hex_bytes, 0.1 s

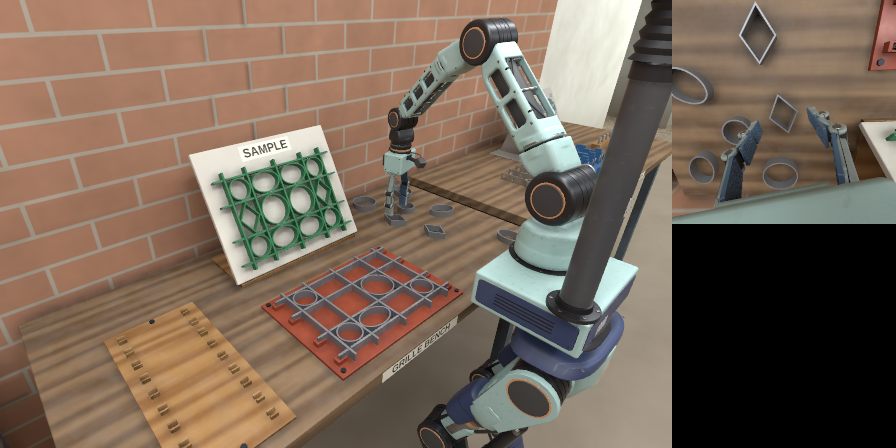R 196 583 1209, 0 100 0, -58 1 -82, 80. Base. Camera 650, 0 48 88, 100 0 0

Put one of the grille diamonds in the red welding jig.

8007FC8028008008006C0800800800
